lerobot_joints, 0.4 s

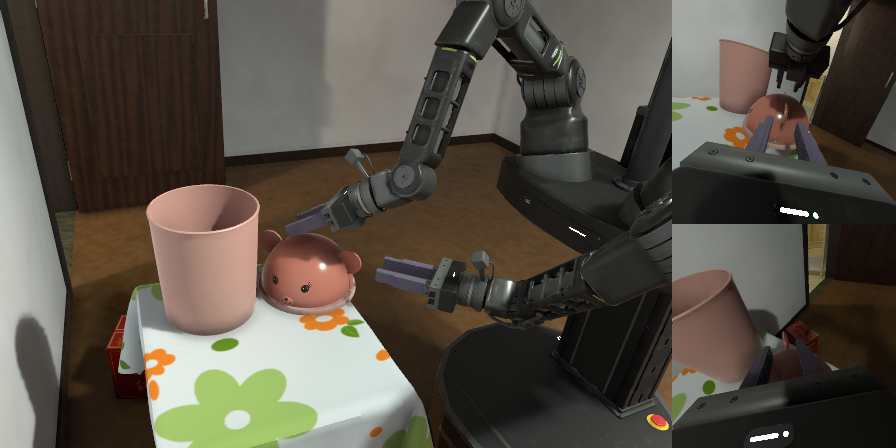R joints -26 57 -16 105 78 -54 148, 631 -212 737, 60 -58 -55, -69 -72 0, 40. L joints 27 83 16 116 -58 -68 141, 497 -76 686, 70 -72 -3, -72 -70 0, 38. Torso joints 451. Camera 936 642 1225, -37 -80 -47, -92 39 6
{"right_j1.pos": -25.8, "right_j2.pos": 56.9, "right_j3.pos": -15.5, "right_j4.pos": 104.7, "right_j5.pos": 77.7, "right_j6.pos": -53.8, "right_j7.pos": 148.4, "right_grip.pos": 37, "left_j1.pos": 27.4, "left_j2.pos": 83.0, "left_j3.pos": 16.2, "left_j4.pos": 115.8, "left_j5.pos": -57.9, "left_j6.pos": -67.8, "left_j7.pos": 140.6, "left_grip.pos": 34, "t1.pos": 450.7}

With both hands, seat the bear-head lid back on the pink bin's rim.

{"right_j1.pos": -23.0, "right_j2.pos": 59.9, "right_j3.pos": -16.4, "right_j4.pos": 100.3, "right_j5.pos": 76.6, "right_j6.pos": -51.9, "right_j7.pos": 147.9, "right_grip.pos": 34, "left_j1.pos": 25.1, "left_j2.pos": 85.2, "left_j3.pos": 18.8, "left_j4.pos": 111.6, "left_j5.pos": -55.0, "left_j6.pos": -65.8, "left_j7.pos": 140.6, "left_grip.pos": 34, "t1.pos": 450.6}
